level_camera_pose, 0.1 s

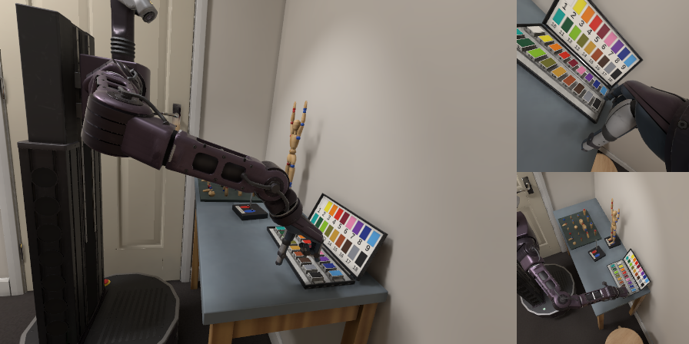R 123 286 459, 1 100 0, 96 -1 28, 54, tips 13 -5 105, 13 85 105, 5 37 62, -8 33 55, -18 33 50. Base. Camera 345, 3 22 97, 99 -12 0
R531572365501600500596499528054t500500500i500500500m500500500r500500500l500500500 B500500500

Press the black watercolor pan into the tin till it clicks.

R521562362501600500596499528060t500496499i500503500r499500500l500500499
